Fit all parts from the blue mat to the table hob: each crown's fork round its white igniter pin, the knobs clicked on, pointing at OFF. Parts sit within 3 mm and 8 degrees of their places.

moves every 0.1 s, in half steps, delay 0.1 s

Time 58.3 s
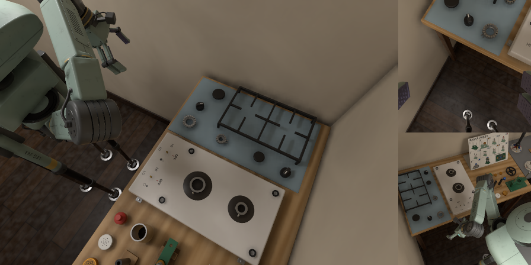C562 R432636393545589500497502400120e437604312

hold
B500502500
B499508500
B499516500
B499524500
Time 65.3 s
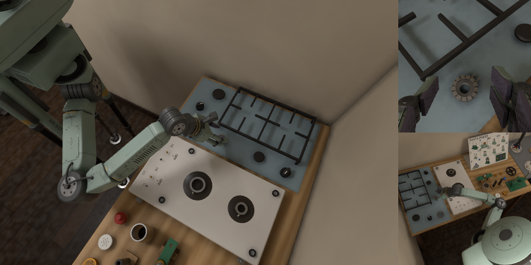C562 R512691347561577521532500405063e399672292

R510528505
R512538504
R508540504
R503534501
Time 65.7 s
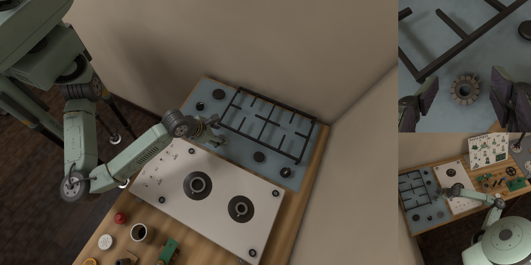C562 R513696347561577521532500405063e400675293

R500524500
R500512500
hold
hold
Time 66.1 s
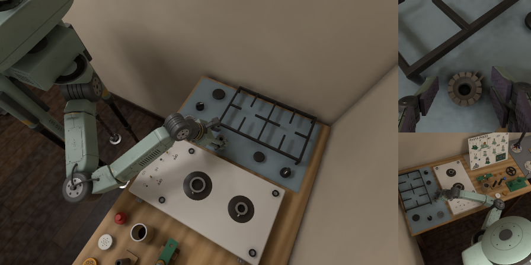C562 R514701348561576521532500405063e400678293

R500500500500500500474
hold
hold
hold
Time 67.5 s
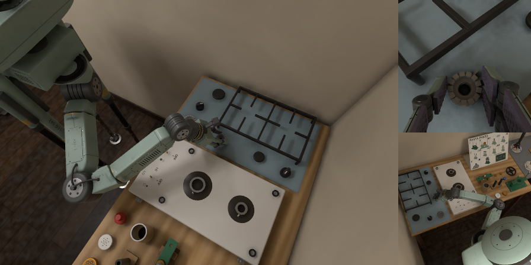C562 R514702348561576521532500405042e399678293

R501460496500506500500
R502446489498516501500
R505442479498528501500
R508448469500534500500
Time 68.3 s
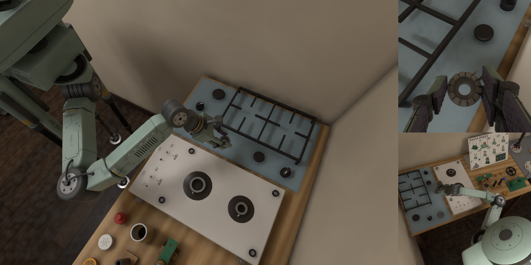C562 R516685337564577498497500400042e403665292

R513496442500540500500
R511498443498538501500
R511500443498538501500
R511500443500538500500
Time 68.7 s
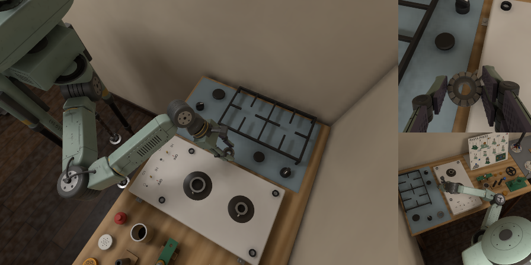C562 R518684326562577482472500404042e405662293

R511500441500538500500
R509500443500538500500
R511500443500538500500
R511500443500538500500
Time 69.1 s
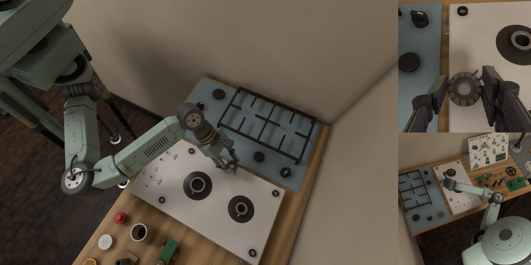C562 R521684313554577466447501415042e409659294

R511500441497538499500
R510500445497538499500
R510498445500538500500
R509498443500538500500
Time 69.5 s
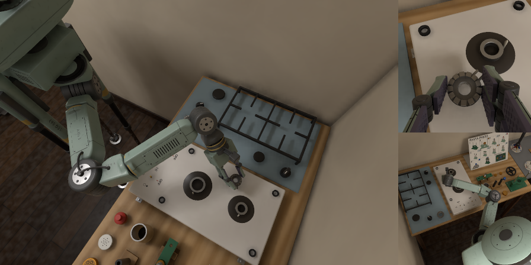C562 R523684301543576452425500434042e415656295

R511500443500538500500
R511502443498538501500
R510504445498536501500
R509506450499528498500
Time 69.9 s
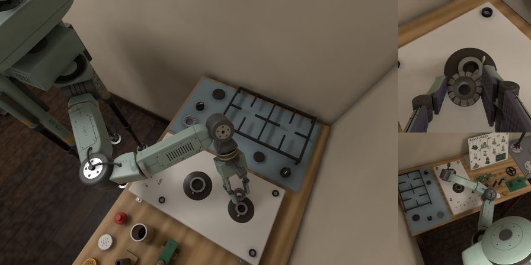C562 R525685288526577441408500460042e423654299

R508508457499520498500
R506508470500512500500
R503508484500508500500
R502506493
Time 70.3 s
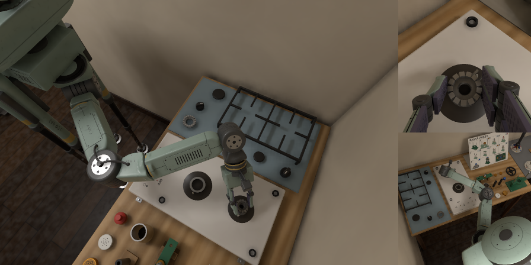C562 R527686280518577439404500472042e428654301

hold
R500500500
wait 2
R502504499499500503500
R503510501498500505500
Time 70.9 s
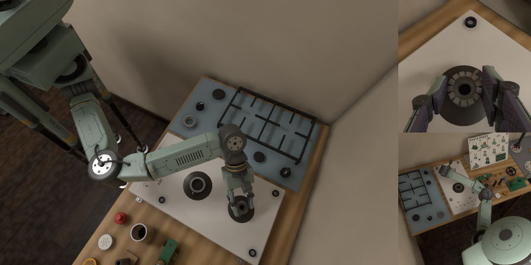C562 R527687279517577438404501474042e429655301

R503514501
R503516501
R500514500
R500512500
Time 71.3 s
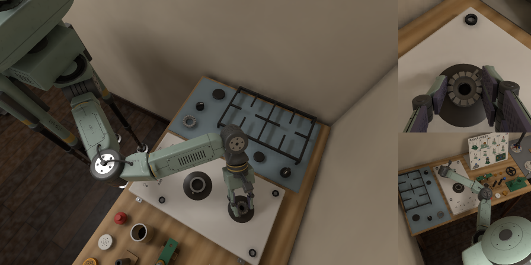C562 R527689279515576437404498474042e430655302

R500508500
hold
hold
R500500500500500500510
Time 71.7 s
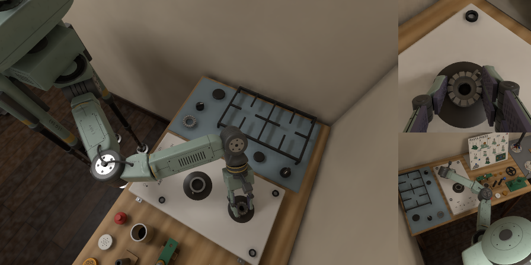C562 R527691279516576437404498474042e430656302

hold
hold
hold
hold
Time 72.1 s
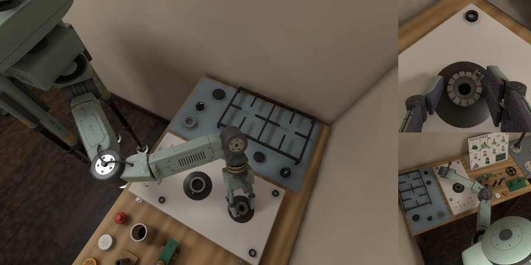C562 R527691279516576437404498474052e430656302

hold
R499482503
R495464510500500500526
R481462537
R468474565503500501500e485472495
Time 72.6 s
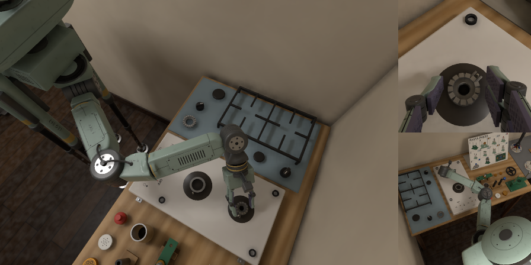C562 R527689280515576437403498474052e430654302

R460486585507500502500e482450496
R454494595510502503500e481430500
R449500599510502503500e483422506
R448502602510504503500e488436509
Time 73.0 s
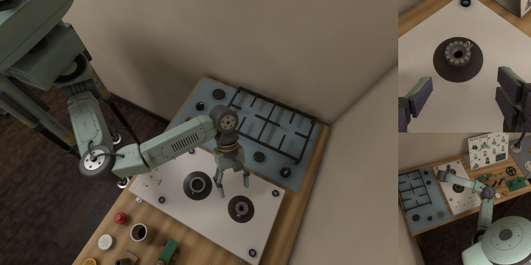C562 R519684296515579440404499474078e426645301

R449502599510504503500e493448511
R449502601511502502500e498456513
R449502601511502502500e505470513
R448502604511502502500
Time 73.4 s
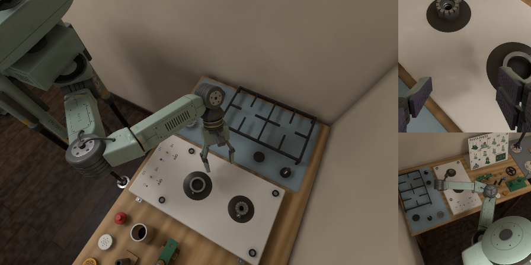C562 R509684318514582444403499475078e424633303

R449502601510502503500
R451502601510502503500e519478518
R449502601510502505500e520462527
R450502603510504505500
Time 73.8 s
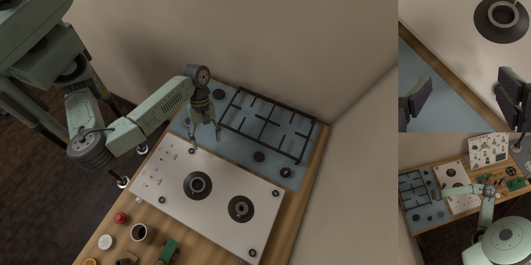C562 R499684336513585449403500476078e427629306

R451502601511504502500
R454506595511502502500
R458512583
R467520567505502502500
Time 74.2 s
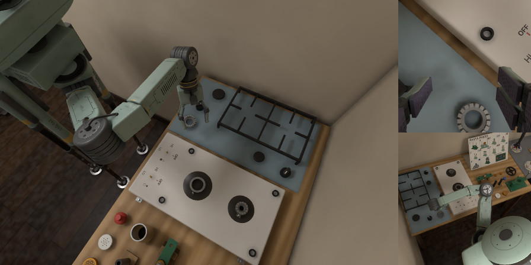C562 R488685359510589455403500477078e432625311

R477526549505502502500
R484530533
R492526518504500501500
R498518507
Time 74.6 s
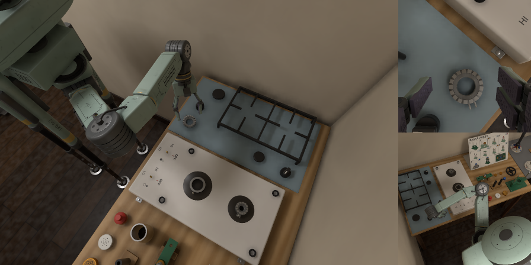C562 R482690370509590458402500478078e439626315

hold
R500502500
hold
hold
R500514494
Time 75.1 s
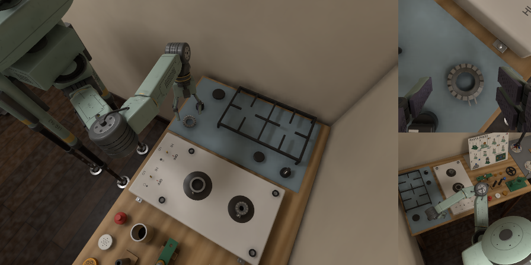C562 R482692371509591459402500478078e439627315

R500530489
R500540489
R502540493
R501534496
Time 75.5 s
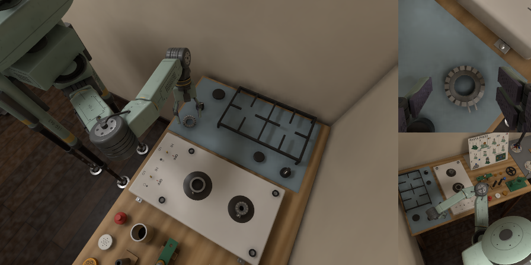C562 R482697370509591459402500478078e439630314

R500524500
R498512501
hold
R500500500
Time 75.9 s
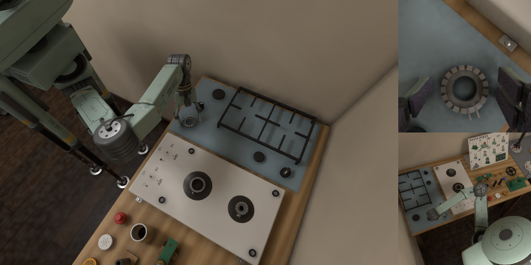C562 R482702369509591459402500478078e440632313

R500500500500500500474
hold
hold
hold
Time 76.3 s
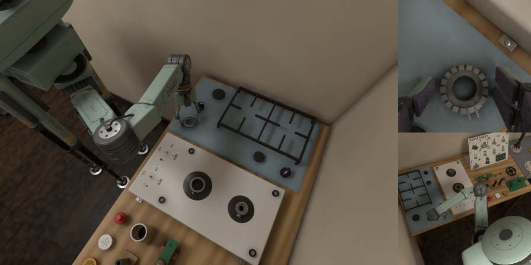C562 R482703369509591459402500478068e440632313

hold
hold
hold
R500500500500500500493
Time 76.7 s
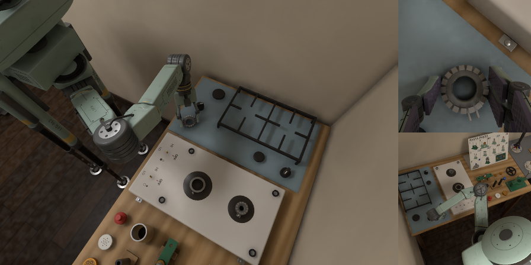C562 R482702369509591459402500478057e440632313

R500500500500500500504
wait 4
R502480499500498500500
R501460497500492500500
R501446491500482500500
R502444482500472500500e460486478
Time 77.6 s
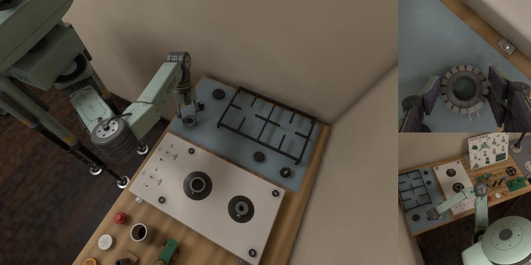C562 R482700369510591459403500477057e438630313

R505452473500464500500
R505462466500462500500
R506474464500462500500
R507482459498462501500
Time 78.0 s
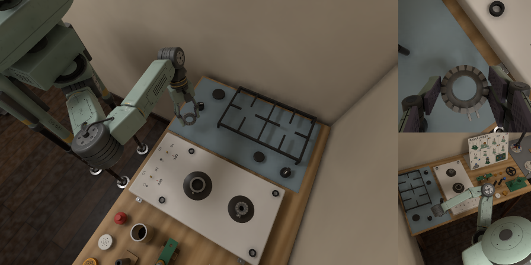C562 R483688364520591463412500453057e428628307

R507488455498462501500
R507492455499462498500
R505496454499462498500
R505498454500462500500
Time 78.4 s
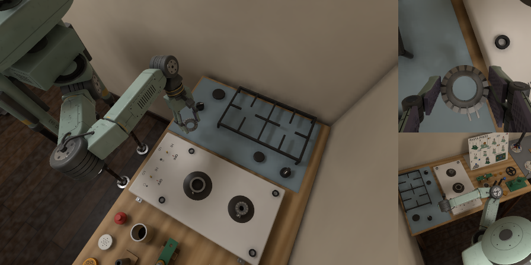C562 R484685355529591470428500430057e415632299

R506500453500462500500
R506500453500462500500
R506500453500462500500
R507500455500462500500
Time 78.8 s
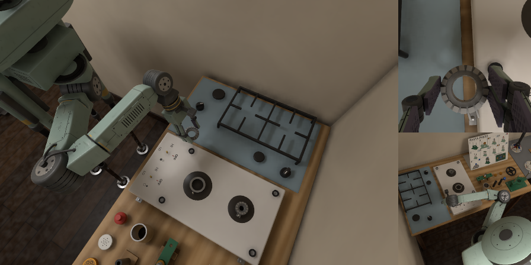C562 R486685345537591479450500413057e400640294

R507500455500462500500
R505500454500462500500
R505500456500462500500
R505500456497462499500
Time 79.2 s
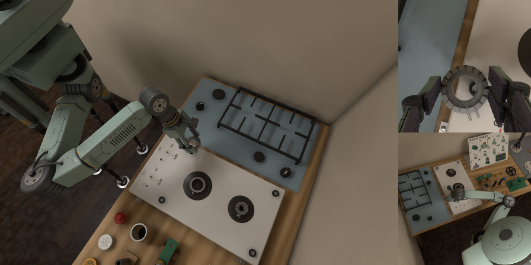C562 R487685335541591490476500403057e389649291

R506500453497460499500
R505500454500460500500
R505500454500462500500
R505500454498462501500
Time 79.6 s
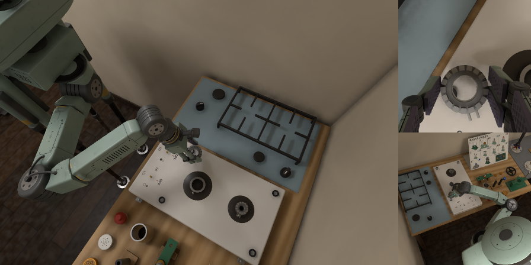C562 R488685325542591502505500400057e382656291

R505500454498462501500
R505500454500462500500
R505500456500462500500
R505500454500462500500
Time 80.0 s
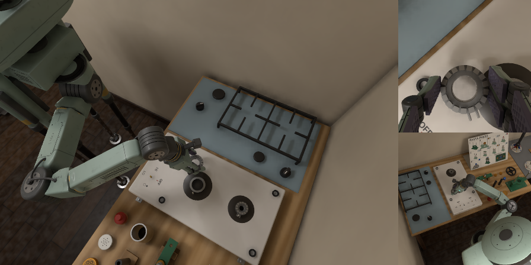C562 R489685316540591514532500405057e381661291

R505502454498462501500
R505504456498464501500
R505506456500470500500
R504508458499476498500
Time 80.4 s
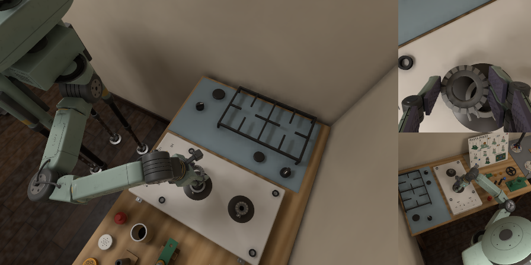C562 R490686306534591524557500418057e385663291

R502510471497484499500
R503508484498492501500
R502506493
hold
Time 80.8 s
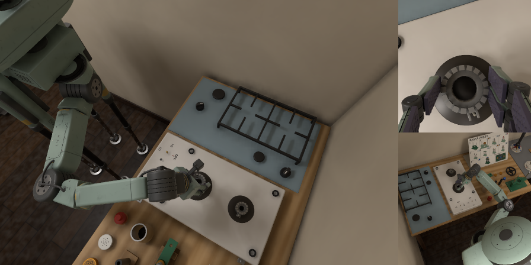C562 R491687300532591528566500425057e387664291

hold
hold
R499504498502498499500
R497510497
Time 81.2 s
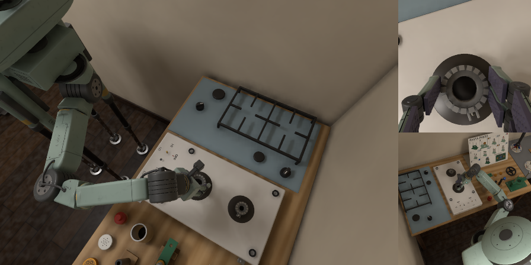C562 R491688299531591528567500426057e387664291

R497514499
R500514500
R500514500
R500514500
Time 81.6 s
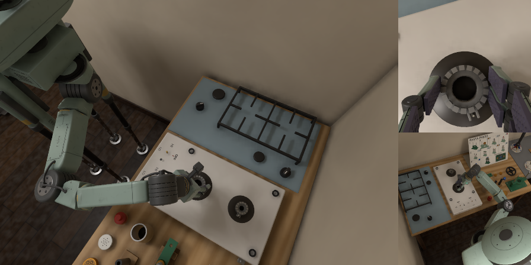C562 R491690299531590529568500426057e387666291

hold
R500502500
hold
hold
R500500500502500499510
